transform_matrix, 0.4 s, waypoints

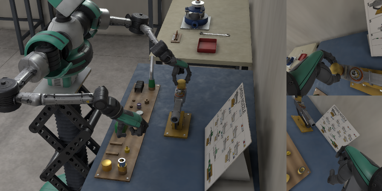R 412 -409 1044, 0 0 -100, 90 43 0, 27, tips 16 17 107, 16 76 107, 6 44 74, -10 40 66, -21 39 60. L 525 127 985, 4 -2 -100, -78 -62 -2, 39, tips 15 -19 124, 24 -73 126, 6 -74 126, -10 -40 66, -22 -39 59. Base. Camera 731 -1568 1969, -19 83 -53, 98 21 -3
right matrix: -0.433 0.902 -0.001 0.412 0.902 0.433 -0.005 -0.409 -0.004 -0.003 -1.000 1.044; gripper: 0.027; thumb: 0.016 0.017 0.107; index: 0.016 0.076 0.107; middle: 0.006 0.044 0.074; ring: -0.010 0.040 0.066; little: -0.021 0.039 0.060
left matrix: 0.619 -0.784 0.041 0.525 -0.784 -0.620 -0.021 0.127 0.042 -0.019 -0.999 0.985; gripper: 0.039; thumb: 0.015 -0.019 0.124; index: 0.024 -0.073 0.126; middle: 0.006 -0.074 0.126; ring: -0.010 -0.040 0.066; little: -0.022 -0.039 0.059
base: 0.000 0.000 0.000

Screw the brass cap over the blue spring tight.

right thumb: 0.016 0.018 0.107; ring: -0.010 0.041 0.066
left matrix: 0.071 -0.997 0.021 0.524 -0.997 -0.072 -0.038 0.129 0.040 -0.019 -0.999 0.985; gripper: 0.022; thumb: 0.015 -0.024 0.123; index: 0.023 -0.069 0.125; middle: 0.006 -0.068 0.125; ring: -0.010 -0.040 0.065; little: -0.021 -0.039 0.059
